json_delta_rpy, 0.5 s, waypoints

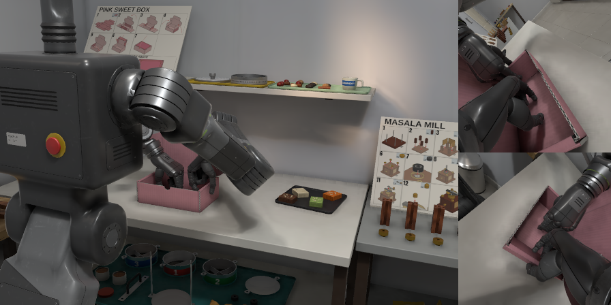R 480 -78 45, 2 -27 -96, -5 96 -27, 14, tips 15 27 123, 15 70 125, 6 43 72, -10 40 64, -21 39 58. L 464 41 17, 4 0 -100, -3 100 0, 19, tips 15 -21 124, 16 -67 124, 6 -44 73, -10 -40 65, -21 -40 58. Base. Camera -726 -688 536, 88 39 -26, 41 -91 2

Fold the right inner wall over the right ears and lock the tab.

{"right": {"position": {"x": 0.8, "y": -5.3, "z": -1.1}, "rotation": {"roll": 0.8, "pitch": -0.1, "yaw": -0.2}, "grip": 0.06, "thumb": {"thumb_x": 0.7, "thumb_y": 4.3, "thumb_z": -0.6}, "index": {"index_x": 0.8, "index_y": -7.1, "index_z": -1.8}, "middle": {"middle_x": -0.1, "middle_y": -0.1, "middle_z": -0.4}, "ring": {"ring_x": 0.0, "ring_y": 0.1, "ring_z": -0.5}, "little": {"little_x": 0.0, "little_y": 1.0, "little_z": -1.3}}, "left": {"position": {"x": -1.2, "y": 2.2, "z": -9.0}, "rotation": {"roll": 0.1, "pitch": 0.4, "yaw": 0.0}, "grip": 0.21, "thumb": {"thumb_x": 0.2, "thumb_y": -0.4, "thumb_z": 0.2}, "index": {"index_x": -0.8, "index_y": -4.7, "index_z": 1.1}, "middle": {"middle_x": -0.2, "middle_y": -0.1, "middle_z": -0.6}, "ring": {"ring_x": -0.1, "ring_y": 0.1, "ring_z": 0.0}, "little": {"little_x": 0.1, "little_y": 0.1, "little_z": -1.6}}, "base": {"forward": -0.2, "left": 0.3, "turn_left": 0.0}}
